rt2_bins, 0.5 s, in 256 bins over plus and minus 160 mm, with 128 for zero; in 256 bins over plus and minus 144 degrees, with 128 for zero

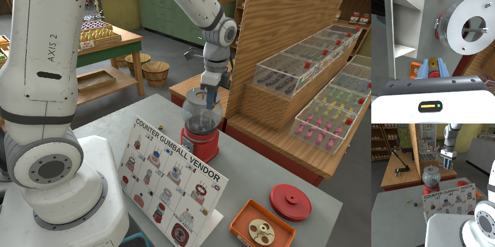R 507 110 360, 0 0 -100, 75 66 0, 23. Base. Camera 191 -361 722, 34 70 -63, 91 -42 2

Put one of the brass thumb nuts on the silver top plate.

0 121 219 131 128 128 165 254 128 128 128
